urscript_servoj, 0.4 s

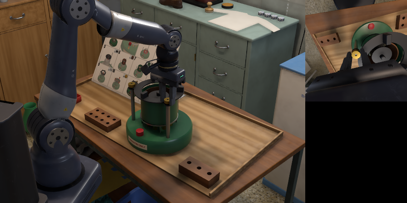R joints 39 22 91 0 66 162, 374 -258 224, 0 0 -100, 36 93 0, 28. Torso joints 505. Base. Camera -803 -616 946, 81 28 -51, 32 -95 -2
servoj([0.6872, 0.3876, 1.5932, -0.0023, 1.1604, 2.8226])
rq_move(190)
set_torso([0.505])
set_base([0.000, 0.000, 0.0000])

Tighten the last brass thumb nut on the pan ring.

servoj([0.6863, 0.3875, 1.5919, -0.0018, 1.1607, 2.2201])
rq_move(165)
set_base([0.000, 0.000, -0.0001])
